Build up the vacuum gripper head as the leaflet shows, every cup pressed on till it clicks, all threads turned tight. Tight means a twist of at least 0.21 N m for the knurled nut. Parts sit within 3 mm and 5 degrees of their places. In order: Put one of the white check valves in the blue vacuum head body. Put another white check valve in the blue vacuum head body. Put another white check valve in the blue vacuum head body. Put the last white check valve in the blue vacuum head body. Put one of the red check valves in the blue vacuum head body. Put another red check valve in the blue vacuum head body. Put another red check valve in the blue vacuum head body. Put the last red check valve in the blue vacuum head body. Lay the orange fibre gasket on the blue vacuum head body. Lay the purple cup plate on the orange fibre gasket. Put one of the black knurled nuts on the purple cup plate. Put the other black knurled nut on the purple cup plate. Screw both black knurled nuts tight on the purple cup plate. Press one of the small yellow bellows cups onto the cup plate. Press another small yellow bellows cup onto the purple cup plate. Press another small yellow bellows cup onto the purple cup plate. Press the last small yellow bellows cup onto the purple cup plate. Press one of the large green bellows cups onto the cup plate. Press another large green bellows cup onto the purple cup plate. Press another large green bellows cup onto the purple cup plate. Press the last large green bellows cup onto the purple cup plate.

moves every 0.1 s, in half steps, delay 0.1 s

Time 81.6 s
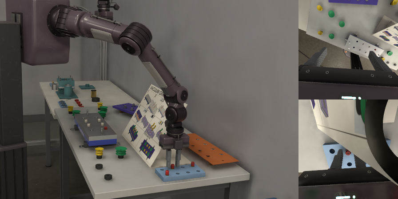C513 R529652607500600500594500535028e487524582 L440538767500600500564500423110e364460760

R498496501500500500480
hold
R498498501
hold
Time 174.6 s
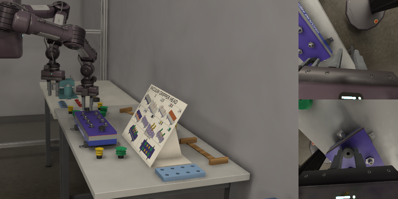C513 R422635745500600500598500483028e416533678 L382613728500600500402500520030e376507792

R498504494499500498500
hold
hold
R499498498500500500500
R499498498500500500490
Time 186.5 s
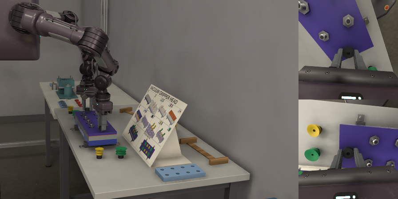C513 R451635668499600500460500591029e447531603 L423635746500600500406500534028e386519793

R498500501499608498500 L491500493499610503500e506504494
R498500501499608498500 L492500494499610503500e501508497
R498500501500608500500 L490500495499608503500e503504497
R498500501500608500500 L490500495501608502500e505502496
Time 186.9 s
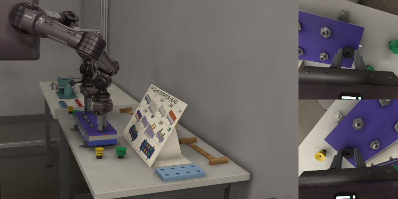C513 R451635668499600500540500592029e445535601 L423635746501600500462500592028e386520793

R498500501500608500500 L490500497501610502500e505500496
R498500501500608500500 L489500498501608502500e500504500
R498500501500608500500 L489500500501608502500e503502497
R498500501500608500500 L489500500501608502500e503502497
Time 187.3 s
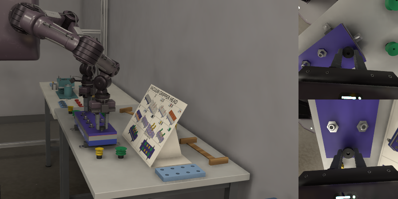C513 R451635668500600501595500532029e443539599 L423635745501600500542500591028e386520793

R498500501500608500500 L490500501501610502500e508496493
R498500501500606500500 L492500501503610501500e505500496
R498500501500606500500 L492500501503608501500e507496495
R498500501500608500500 L492500503501608502500e512488492
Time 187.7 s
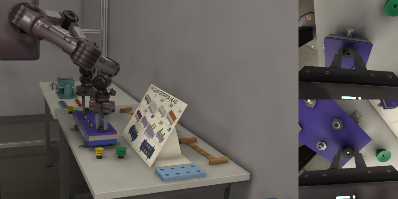C513 R451635668500600501588500452029e441542598 L422635745501600500596499529028e387520793

R498500501500600500500 L494500502501602502500e516478490
R498500501500562500500 L494500502501562502500
L494500502500522500500
hold
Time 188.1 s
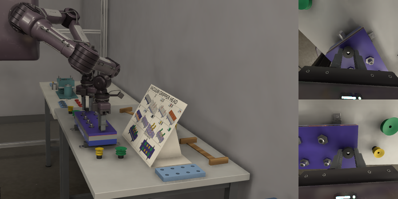C513 R451635668501600500538500407029e440545598 L422635745500600500593500463028e389516791

R498500501500500500500
hold
R498500501500500500510 L496500501501498502510
R498500501500500500509
hold
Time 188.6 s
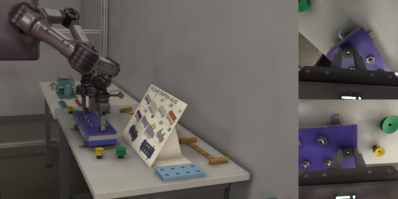C513 R451635668501600500536500407029e440545598 L422635745500600500592500461028e389516791

L496500501502500499500
hold
L498498501500500500500
R497498499500492500500 L498498501500492500500
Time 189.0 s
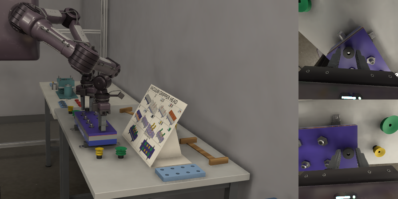C513 R451635668501600500536500407038e440545598 L422635745500600501592500462038e389516791

R497498499500454500500 L497498499500454500500
R498498501500414500500e511484507 L497500499500414500500
R498498501500396500500 L500498500500396500500
R498498501500392500500 L498498501500392500500
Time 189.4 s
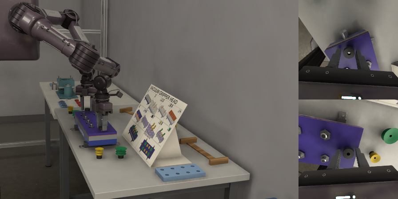C513 R451635668500600500566500425038e441543598 L422635745500600501600500495038e388519792

R497498499500392500500 L497500499500394500500
R497498499500392500500e511484507 L497500499500394500500
R497498499500392500500 L497498499502392499500
R498498501500394500500 L498498501501392497500
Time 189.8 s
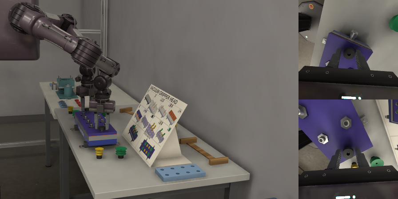C513 R451635668500600500600500498038e443540599 L422635745499600500571501570038e384525794

R497498499500394500500e512482509 L498500501499392498500e488518502
R497500499500392500500 L497500499500392500500
R498500501502392499500 L497498499500392500500
R497498499502392499500 L497498499500394500500
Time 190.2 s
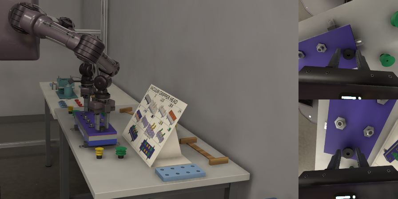C513 R451635668499600500569500573038e445536600 L422635745499600500495500600038e381529795

R497498499500392500500e513478512 L497498499500394500500
R497498499500392500500 L497500499500392500500
R500498500500394500500 L498500501500392500500e493516498
R497498499500394500500 L498498501500392500500
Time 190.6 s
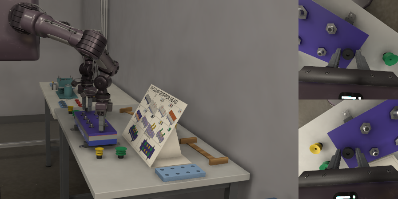C513 R451635668499600500492500600038e447532602 L422635745499600499423500564038e377535796

R497498499502392499500 L499498498500392500500
R497500499500392500500 L497500499500394500500
R498500501500392500500e511480517 L497500499500394500500
R498498501500392500500 L497500499500392500500
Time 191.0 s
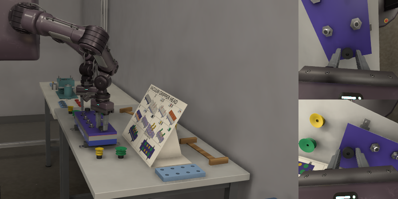C513 R451635668499600499421500562038e449528604 L422635745500600499401500487038e375539796

R497498499500392500500 L498498501500392500500e495512498
R497498499500394500500 L498498501500392500500
R499498498502394499500e509472518 L497498499500392500500
R499498498502392499500 L497500499501392502500e504508494
